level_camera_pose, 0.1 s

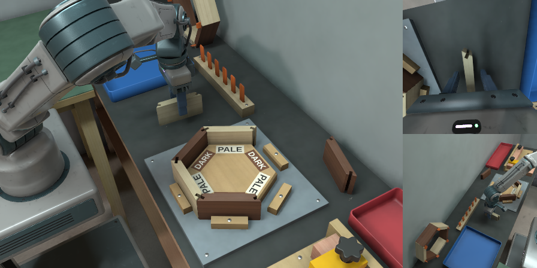R -98 619 787, 0 100 0, -37 0 93, 50. Camera 654, -4 68 73, 100 7 0
R475655447500600500463500593050

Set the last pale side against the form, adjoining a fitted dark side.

R476655447500600500463500593010
